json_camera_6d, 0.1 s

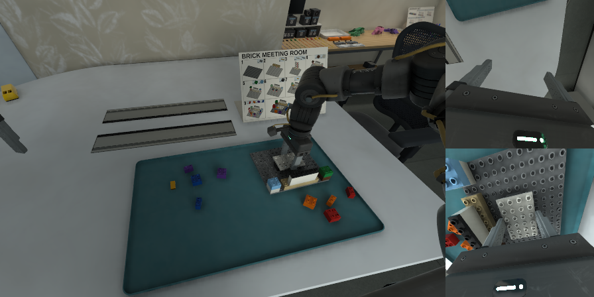R 237 38 728, 0 71 70, -26 -68 69, 63. L -410 39 353, 0 71 70, -19 69 -70, 110. Base. Camera 582, 0 -72 -70
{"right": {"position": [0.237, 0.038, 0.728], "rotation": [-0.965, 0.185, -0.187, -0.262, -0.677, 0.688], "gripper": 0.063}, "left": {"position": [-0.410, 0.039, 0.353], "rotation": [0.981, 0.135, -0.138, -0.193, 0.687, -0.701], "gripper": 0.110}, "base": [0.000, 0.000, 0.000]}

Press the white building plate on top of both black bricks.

{"right": {"position": [0.237, 0.049, 0.739], "rotation": [-0.965, 0.182, -0.187, -0.261, -0.675, 0.690], "gripper": 0.053}, "left": {"position": [-0.410, 0.039, 0.355], "rotation": [0.981, 0.135, -0.139, -0.193, 0.686, -0.702], "gripper": 0.110}, "base": [0.000, 0.000, 0.000]}
